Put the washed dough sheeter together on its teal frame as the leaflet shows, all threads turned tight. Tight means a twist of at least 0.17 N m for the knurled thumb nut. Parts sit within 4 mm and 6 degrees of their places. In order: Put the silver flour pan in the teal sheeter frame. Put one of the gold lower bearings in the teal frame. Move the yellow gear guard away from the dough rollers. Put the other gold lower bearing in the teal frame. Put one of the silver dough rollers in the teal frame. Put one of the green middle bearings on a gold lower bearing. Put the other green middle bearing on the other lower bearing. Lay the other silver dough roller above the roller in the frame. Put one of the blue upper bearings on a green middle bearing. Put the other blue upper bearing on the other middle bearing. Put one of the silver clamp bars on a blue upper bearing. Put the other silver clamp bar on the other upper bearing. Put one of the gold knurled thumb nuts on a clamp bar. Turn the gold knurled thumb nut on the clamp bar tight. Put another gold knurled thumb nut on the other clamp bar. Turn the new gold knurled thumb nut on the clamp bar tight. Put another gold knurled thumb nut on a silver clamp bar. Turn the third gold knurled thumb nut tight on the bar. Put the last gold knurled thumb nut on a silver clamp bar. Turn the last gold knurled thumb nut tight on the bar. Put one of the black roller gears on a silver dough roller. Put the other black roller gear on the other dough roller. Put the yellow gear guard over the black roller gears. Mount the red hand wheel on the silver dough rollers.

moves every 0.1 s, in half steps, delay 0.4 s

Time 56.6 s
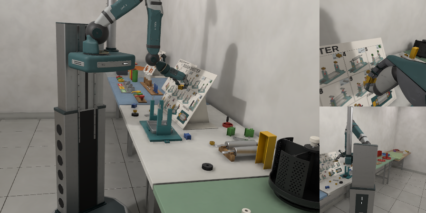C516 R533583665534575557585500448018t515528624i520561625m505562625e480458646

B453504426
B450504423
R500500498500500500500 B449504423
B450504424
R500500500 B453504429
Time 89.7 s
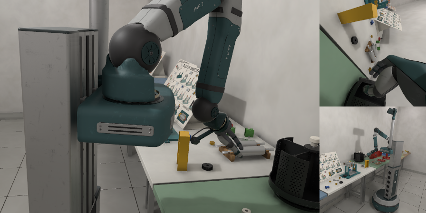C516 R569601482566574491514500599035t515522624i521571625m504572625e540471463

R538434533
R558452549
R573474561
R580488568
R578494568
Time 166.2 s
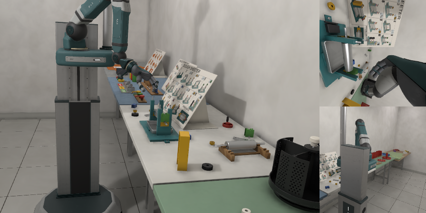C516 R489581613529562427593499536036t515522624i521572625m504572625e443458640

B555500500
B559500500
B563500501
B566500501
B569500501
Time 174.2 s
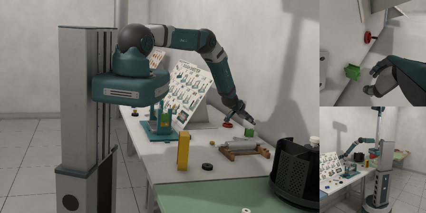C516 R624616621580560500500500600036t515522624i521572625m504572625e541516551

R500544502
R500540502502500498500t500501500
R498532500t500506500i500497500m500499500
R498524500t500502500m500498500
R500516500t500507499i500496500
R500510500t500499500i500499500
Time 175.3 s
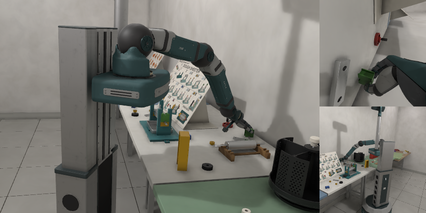C516 R624629622580559501500499600028t515526624i521569625m504570625e541530551

Rt500504500i500495500m500495500
Rt500499500i500495500m500495500
Rt500503499i500498499m500500499
Rt501511497i500495498m500499499
Rt502519494i500492497m500497498
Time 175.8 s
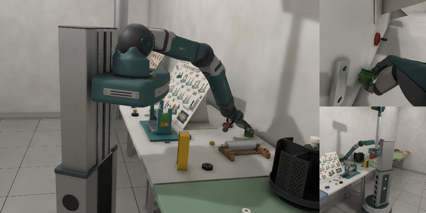C516 R624629622580559501499499600021t515528624i521564626m504565625e541530551

Rt502518494i500490496m500495498
Rt501517495i499489496m500494498
Ri499488496
hold
hold
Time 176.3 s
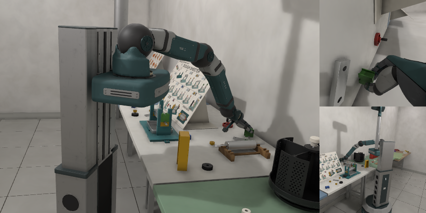C516 R624629622580559501499499600018t516531624i521563625m504564625e541530551

R500478498
R495456495
R475454475
R451466452
R437476438
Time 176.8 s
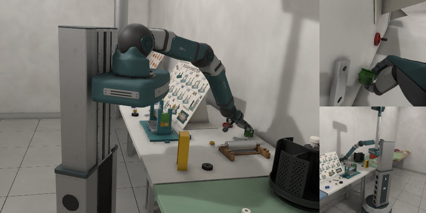C516 R624627621580559501499499600018t515530624i521563625m504564625e541528551

R430480431
R428484427
R430484427
R430484427
R430484427
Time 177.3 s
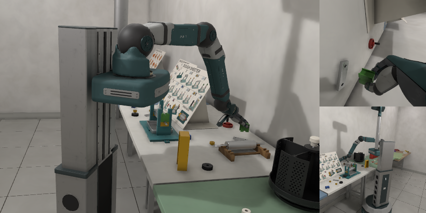C516 R610618609580559501499499600018t515530624i521563625m504564625e541506551

R428484427
R429484425
R430486427
R430486427
R432484431498500500500
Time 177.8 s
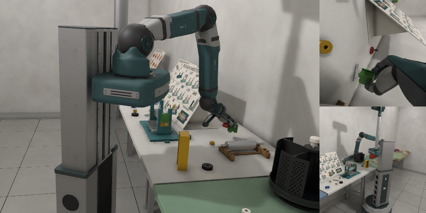C516 R590613590580559501499499600018t515530624i521563625m504564625e538492549

R440480446498498500500
R472466501500494500500
R501454555500490500500
R512448582500488500500
R510446586500488500500
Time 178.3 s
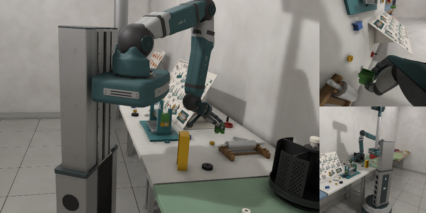C516 R571608573580560501498500600018t515530624i521563625m504564625e536486548

R504444585500488500500
R500446587500488500500
R498450582500490500500
R495456576500490502500
R493464560500492500500
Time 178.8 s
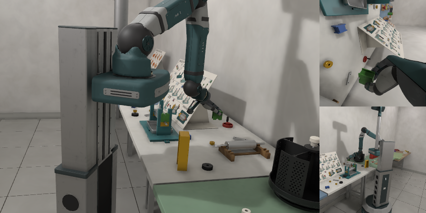C516 R572594592580559509489500599018t515530624i521563625m504564625e527473548

R495474542502494500500
R495486524
R497496508
hold
hold
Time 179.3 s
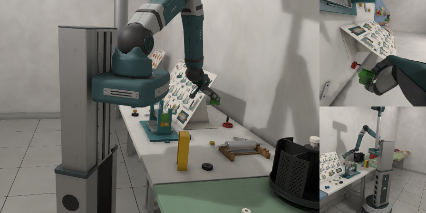C516 R572584610579559516481500598018t515530624i521563625m504564625e520467549

hold
B494500499
B483500499
B470500499
B459500499
B450500498
B444500497
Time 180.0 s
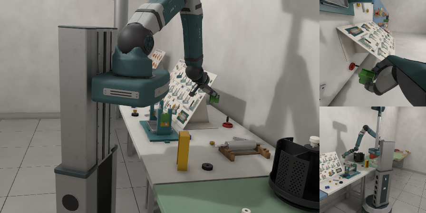C516 R571583612579560516481499598018t515530624i521563625m504564625e516467549

B439500497
B437500496
B437500496
B439500496
B445500496
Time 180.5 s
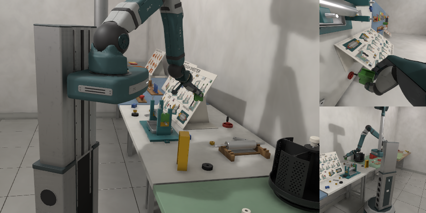C516 R546583617579560515481500598018t515530624i521563625m504564625e490467556

B453500497
B462500498
B472500498
B484500499
hold
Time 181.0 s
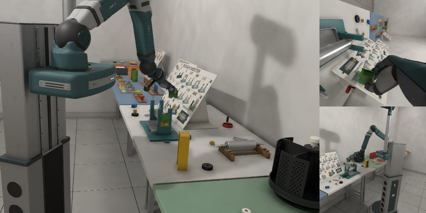C516 R516583625579559514483500598018t515530624i521563625m504564625e461467564

hold
hold
hold
hold
R494500519500496500500
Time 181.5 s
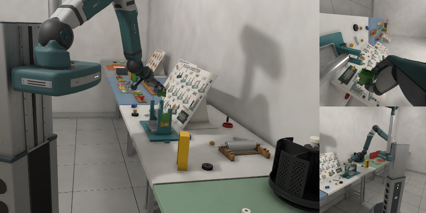C516 R507583627579559514483500599018t515530624i521563625m504564625e453467566

R487500541502494500500
R477502560502490500500
R472504565502490500500
R476510549502492500500t500516495i500489497m500494498
R484520528500494500500
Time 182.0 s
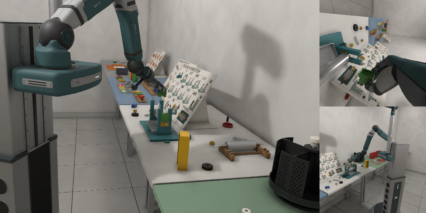C516 R506583630579559515481499598018t515530624i521563625m504564625e452468567

R492524515
R495524505
R498520502
R498516500
R498508500
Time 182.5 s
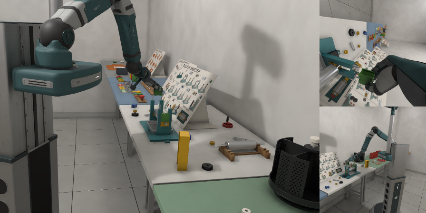C516 R501587642578559521475499597018t515530624i521563625m504564625e450473573

hold
hold
R500504498504502502500
R500508500
R500508500
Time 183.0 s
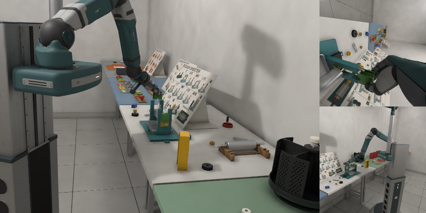C516 R501591643578559521475499597018t515530624i521563625m504564625e451476574

R500506500502500500500
hold
R500500498
hold
R500500500
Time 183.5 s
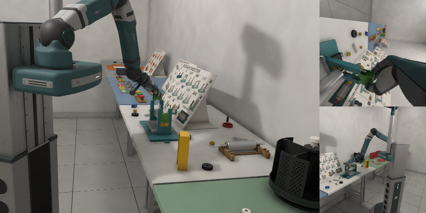C516 R501592643577560522476497597018t515530624i521563625m504564625e452478575

R500500502
hold
R498500500
hold
R498502498
R500504498
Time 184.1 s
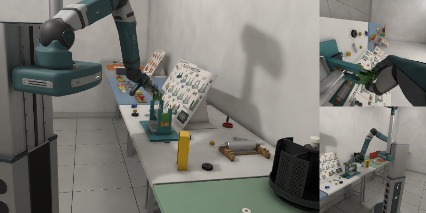C516 R501593643577560522476496597018t514530624i521563625m504564625e452478575

hold
R500500500t502516495m501493497
hold
hold
R500510500
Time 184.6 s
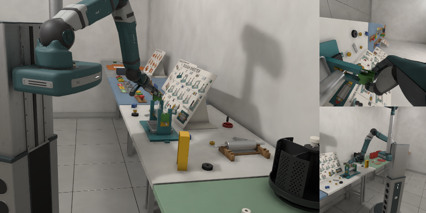C516 R501593643577560522476496597018t514530624i521563625m504564625e452478576

R500524498502500498500
R500542498
R500552500
R500544500
R498532500
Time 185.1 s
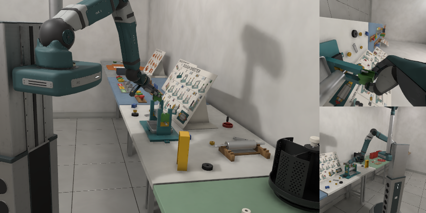C516 R501595643577559522476496597018t515530624i521563625m505564625e452481576

R498522500
R498514500
R500508500
R498506500
R498504500
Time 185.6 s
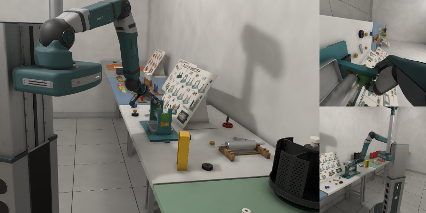C516 R501606643578559522476495597018t515530624i521563625m505564625e454490580

R500502500t502512496i499492497m500495498
R500502500t501504499i500497499m500498499
Rt500499500i500501500m500501500
Rt500497500i500503500m500503500
Rt500496500i500505500m500505500
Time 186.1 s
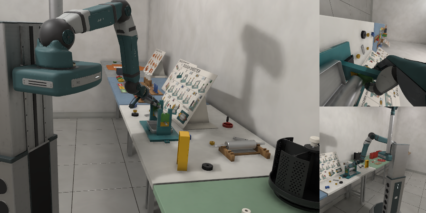C516 R501608643578559522476495597018t515530624i521563625m505564625e455492580

Rt500493500i500508500m500507500
Rt500495500i500506500m500505500
hold
R500496498
R500480498
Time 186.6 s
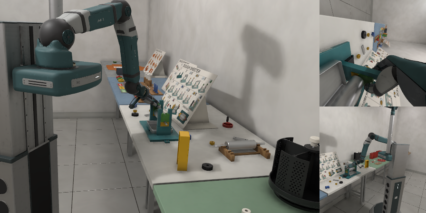C516 R501608643578559522476495597027t515526624i521567625m504568625e455492580

R500458500
R500434500
R500418498t500493500i500507500m500507500
R500408498496500502500t500490500i500510500m500510500
R498408496491500505500i500508500
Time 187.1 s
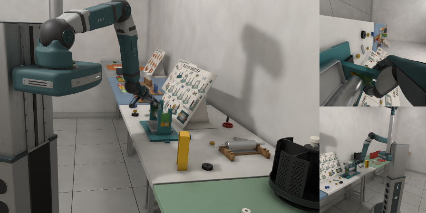C516 R501605643578559522476495597035t515522624i521572625m504572625e454488579

R497430492483500510500
R494460487474500513500
R492486481470498514500
R490502479470498516500
R489508478470500516500
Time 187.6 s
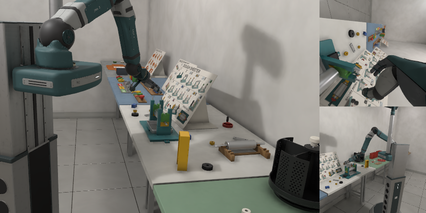C516 R500583642576562520475499597053t515513624i521581625m504581625e448467570

R487508476470498516500
R483502472470498516500
R483498472470498516500
R482496470470498516500
R482492470472498517500
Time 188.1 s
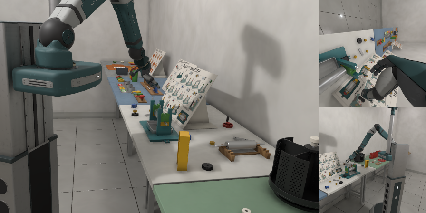C516 R497582636566575502472522594055t515512624i521581625m504582625e446461566

R482490470474498517500
R483488472476498515500
R487488476480498512500
R492490483485500508500
R495496489
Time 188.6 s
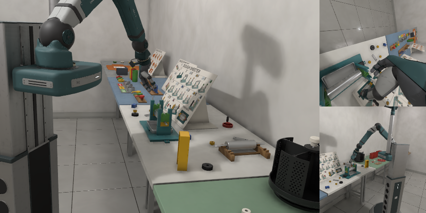C516 R492581627554582482465542584055t515512624i521581625m504582625e445459564

R498498496498500502500
hold
hold
hold
B504500494
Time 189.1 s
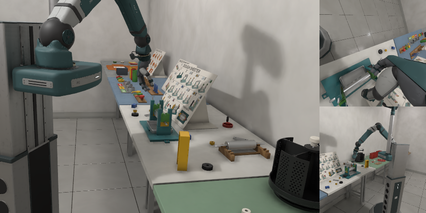C516 R489579622548583471461550577055t515512624i521581625m504582625e444458563

B512500484
B520500473
R506502497 B528499462
B535498452
R502500498 B541498445
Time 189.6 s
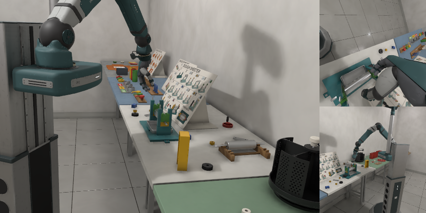C516 R492578620547583470462550578055t515512624i521581625m504582625e448458562

B547497438
R502500496 B552497431
B555496427
B557496424
B557496424
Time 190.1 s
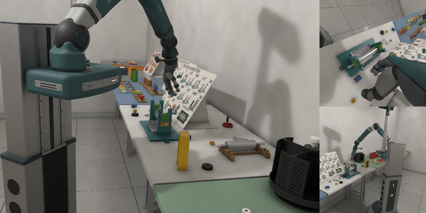C516 R530579592541583461478550584055t515512624i521581625m504582625e474458544

B557496424
B556496426
B553496430
B549497435
B544497442
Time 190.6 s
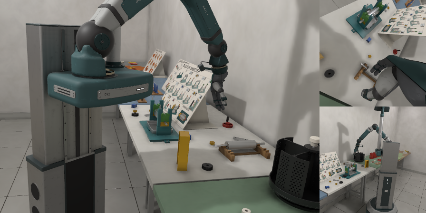C516 R575579538528583451503550587055t515512624i521581625m504582625e508458508

R498498502 B537498450
B530498460
R498498504 B523499470
B515499481
B507499491
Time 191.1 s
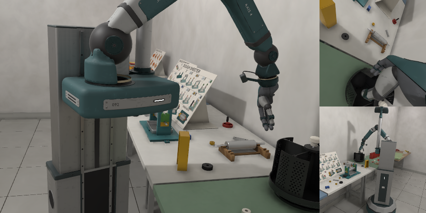C516 R599579484515583446523550583055t515512624i521581625m504582625e526458472

R498500504 B502499502
B500499515
B500499529
R500500500 B500499542
B501499553
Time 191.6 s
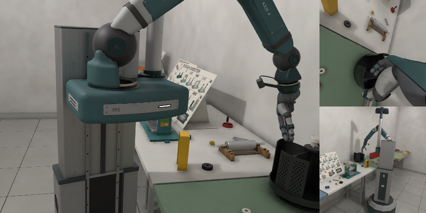C516 R603579470512583445528550582055t515512624i521581625m504582625e530458461

R500498502 B502499562
R500498502 B502499569
B501499573
B501499574
B502499573
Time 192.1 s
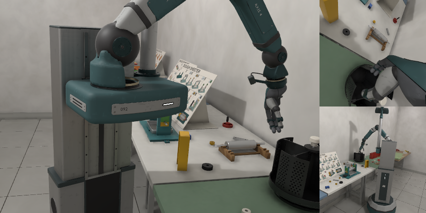C516 R599579494521583448514550586055t515512624i521581625m504582625e529458473

B502499569
B502499563
B502499553
B502499543
R500500498 B501499531
